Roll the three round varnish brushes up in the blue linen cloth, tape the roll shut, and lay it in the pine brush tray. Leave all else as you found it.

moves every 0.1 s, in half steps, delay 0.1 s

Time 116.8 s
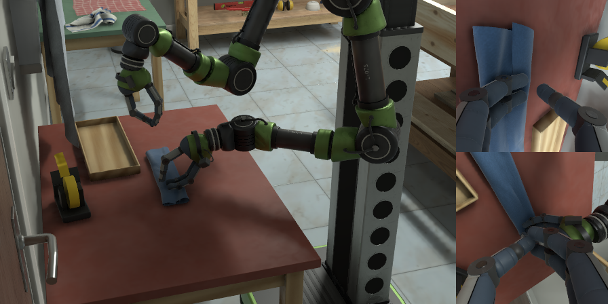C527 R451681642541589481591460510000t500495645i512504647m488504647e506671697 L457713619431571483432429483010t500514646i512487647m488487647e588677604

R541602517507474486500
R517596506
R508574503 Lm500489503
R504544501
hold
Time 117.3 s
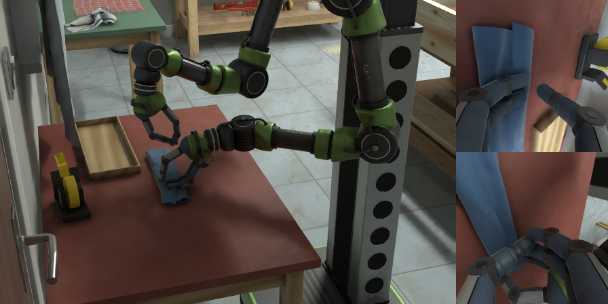C527 R459698645550586491585453522000t500495645i512504647m488504647e512674700 L457713619431571483431429483010t500514646i512487647m488487646e588677604

hold
R500502500
hold
hold
Lm500489504
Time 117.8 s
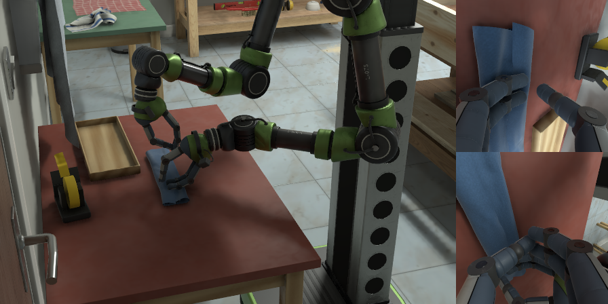C527 R459700645550586491586453522000t500495645i512504647m488504647e512674701 L457713619431571483431429483010t500514646i512487647m488487646e588677604

hold
hold
hold
hold
hold
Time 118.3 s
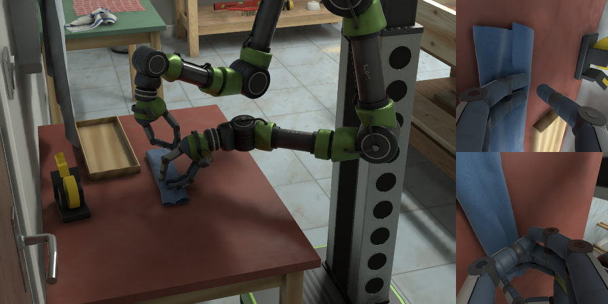C527 R459700645550586491586453522000t500495645i512504647m488504647e512674701 L457713619431571483432429483010t500514646i512487647m488487647e588677604

hold
hold
hold
hold
Lm500488503
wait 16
Li500495501
hold
hold
hold
hold
hold
hold
hold
hold
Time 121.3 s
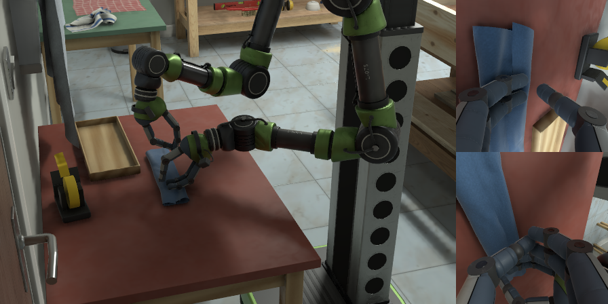C527 R459700645550586491586453522000t500495645i512504647m488504647e512674701 L457713619431571483432429483010t500514646i512487647m488487647e588677604

Li500495502
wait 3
R488490498t500501499i500499499m500500499
R470480493500502500500t500495500i500505500m500505500 Lm500488503
R439466486500512500500t500487500i500513500m500513500
R411456480500526500500t500484500i500516500m500516500 Lm500488503
R396458477500548500500i500513500m500513500 Lm500488503
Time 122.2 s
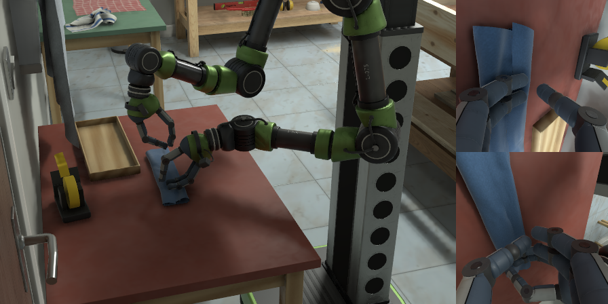C527 R451696643549586488587453517011t500485645i512513646m488513647e505671697 L457713619431571483432429483010t500514646i512487647m488487647e588677604

R394464476500566500500t500493500 Lm500488503
R396472477500580500500 Lm500488503
R398476477499586502500 Lm500488503
R397478479501588503500 Lm500487503
R398478477501588503500 Lm500488502
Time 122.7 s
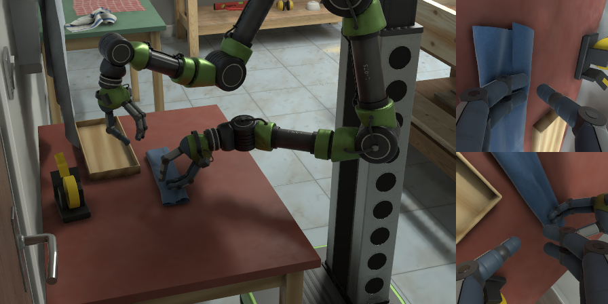C527 R428690638537586465583453470026t500478645i512521646m488521647e493663693 L457713619431571483432429483010t500514646i512487647m488487647e588677604

R398478477500588500500
R398478476500588500500
R394480474500588500500 Lm500488503
R393480474501584503500 Li500496501
R389486472501566503500
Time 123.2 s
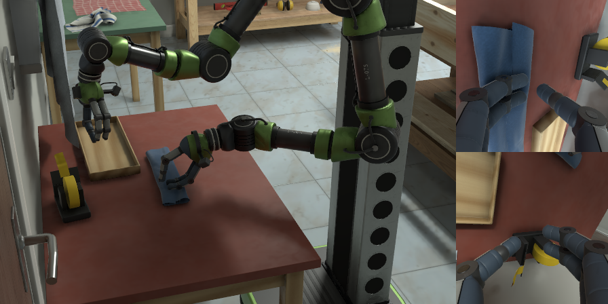C527 R406686632510586450550453427026t500478645i512521646m488521647e482653687 L457713619431571483432429483011t500514646i512487647m488487646e588677604

R391494473501546503500
R408500477499526502500
R433502484 Lm500488504
R462500493
hold
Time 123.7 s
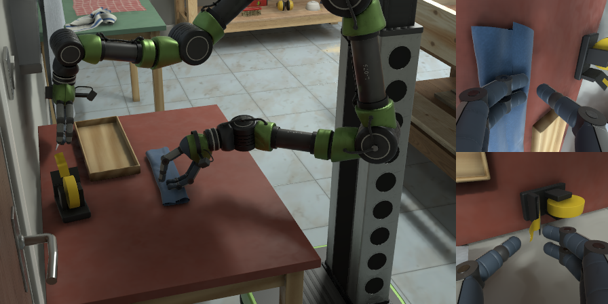C527 R388685628499586450534453419026t500478645i512521646m488521647e470639682 L457713619431571483431429483010t500514646i512487647m488487646e588677604

Lm500488504
R502500501500500500500
hold
hold
Li500496502
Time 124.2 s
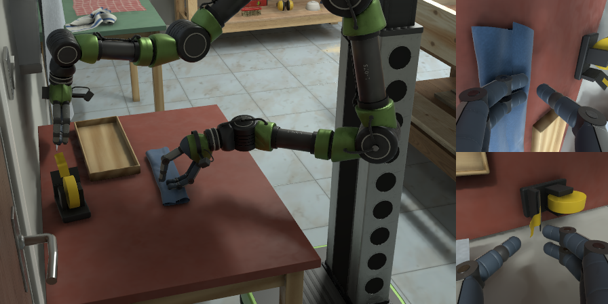C527 R387685628499586450534453419026t500478645i512521646m488521647e470638682 L457713619431571483432429483010t500514646i512487647m488487647e588677604

Lm500488504
hold
hold
Li500496501
Lm500488503
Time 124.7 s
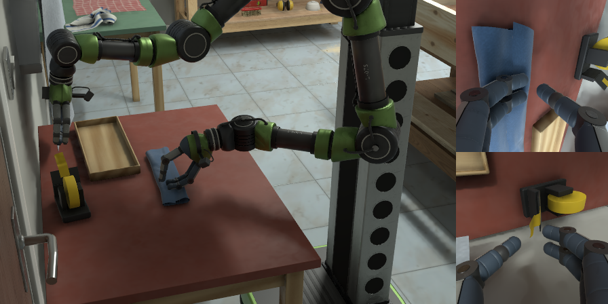C527 R388685628499586450534453419026t500478645i512521646m488521647e470638682 L457712619431571483432429483010t500514646i512487647m488487647e588677604

hold
hold
hold
Lm500488503
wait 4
R501504498
R501512492
R501526485 Li500495501
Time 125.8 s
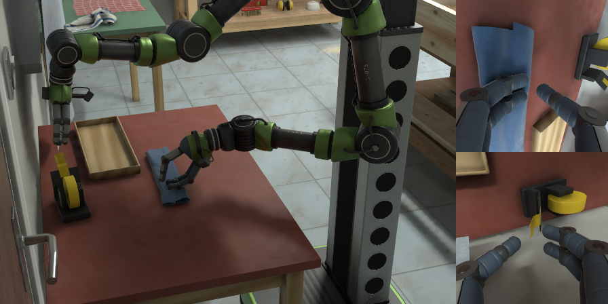C527 R387686627499586450534453419026t500478645i512521646m488521647e470638682 L457713619431571483432429483010t500514646i512487647m488487647e588677604

R501536479
R504538478
R503534480
R501526485
R502518490
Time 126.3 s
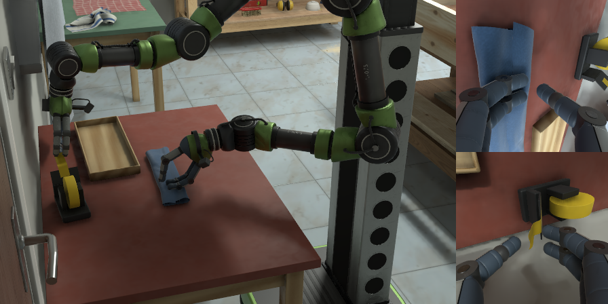C527 R388693623499586450534453419026t500478645i512521646m488521647e469636680 L457713619431571483432429483010t500514646i512487646m488487647e588677604

hold
Lm500487502
hold
Rt500503500i500496500m500496500
Rt500504500m500495500 Lm500488503
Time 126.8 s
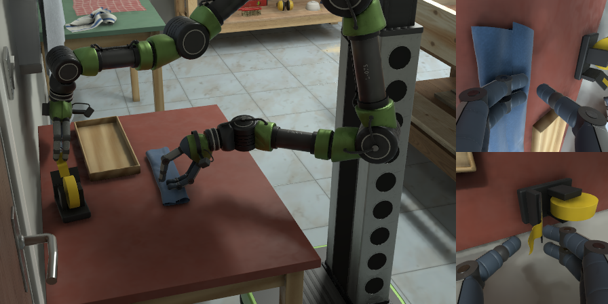C527 R388694622499586450534453419025t500478645i512520646m488520647e469635679 L457713619431571483432429483011t500514646i512487646m488487646e588677604

Ri500496500m500495500
Rt500504500i500495500m500495500 Li500496501
Rt500504500m500495500 Lm500488504
Rt500504500i500495500m500495500
Rt500504500i500495500m500495500
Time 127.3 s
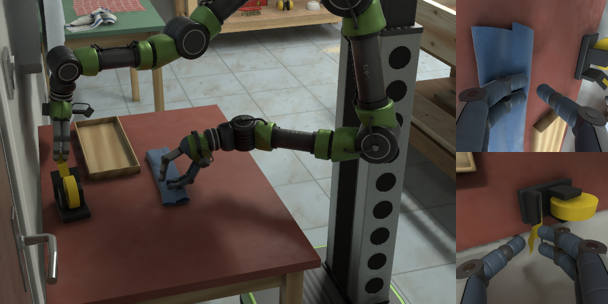C527 R388695622499586450534453419012t500485645i512514646m488513647e469635679 L457713619431571483432429483011t500514646i512487646m488487646e588677604

Rt500504500i500495500m500495500
Rt500504500i500495500m500495500
Rt500504500i500495500m500495500 Li500496502
Rt500504500i500495500m500495500 Lm500489504
Rt500504501i500495500m500495500
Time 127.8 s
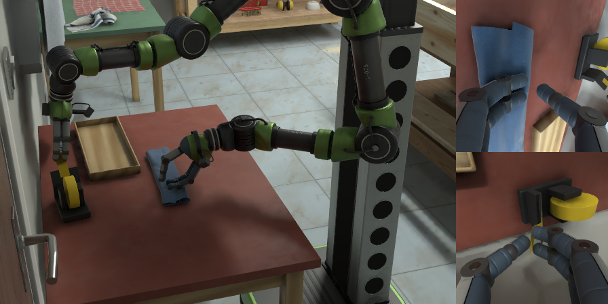C527 R388695622499586450534453419000t500490645i512507647m488506647e469635679 L457713619431571483432429483011t500514646i512487647m488487646e588677604

Rt500504501i500495500m500494500
Rt500505500i500494500
Rt500507499
Rt500506498i500495498m500494498 Li500496501
Rt500511495i500491496m500491496
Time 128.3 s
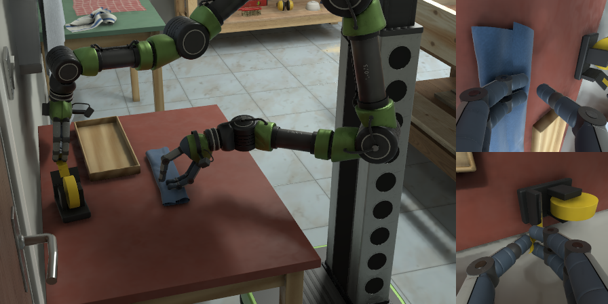C527 R388695622499586450534453419000t500493647i512504648m488504648e469635679 L457713619431571483432429483010t500514646i512487647m488487647e588677604

Rt500514493i500489494m500488494 Lm500488503
Rt500514493i500488494m500488494
hold
Ri500489495
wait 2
R503494499502500501500
R505490493506500502500
R507484486509500503500
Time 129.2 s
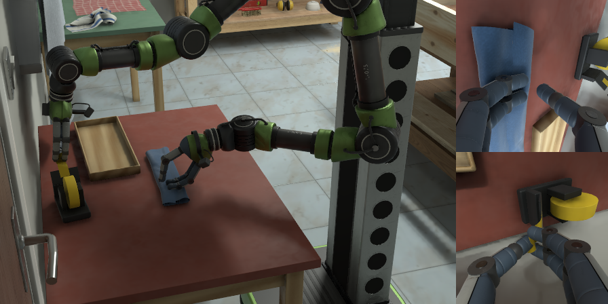C527 R388694622498587450534453418000t500494646i512503647m488503648e469635679 L457713619431571483432429483010t500514646i512487647m488487647e588677604

R512480479511500504500
R513480475512500507500
R515482471514500507500
R515484469514500507500 Lm500487503
R515486469515500505500
